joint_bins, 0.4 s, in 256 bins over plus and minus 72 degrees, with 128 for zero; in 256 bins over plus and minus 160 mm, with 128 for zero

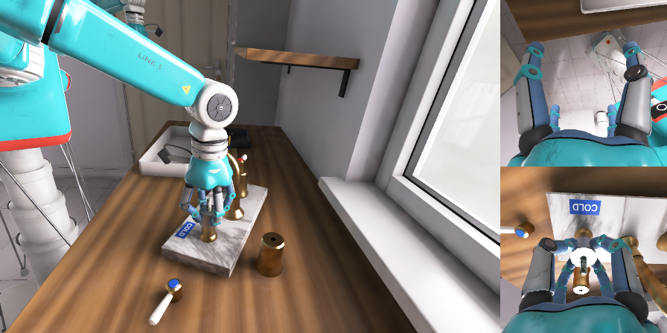R joints 78 120 -106 102 106 -61 2, 260 -647 85, 0 -1 -100, 98 -20 0, 28, tips 0 -21 123, 21 0 123, 0 21 122, -21 0 123. L joints 108 42 -70 95 -68 98 -11, 412 74 298, 0 0 -100, 0 -100 0, 126, tips 0 73 123, 73 0 123, 0 -73 123, -73 0 123. Torso joints 403. Base. Camera 46 -966 379, 63 64 -44, 74 -67 9

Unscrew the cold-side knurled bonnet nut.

127 128 129 128 128 129 43 28 128 128 128 128 128 128 128 128 128 128 128 128 128 128 128 128 128 128 128 255 128 128 128 128 128 128 128 128 128 128 128 128 128 128 128 128
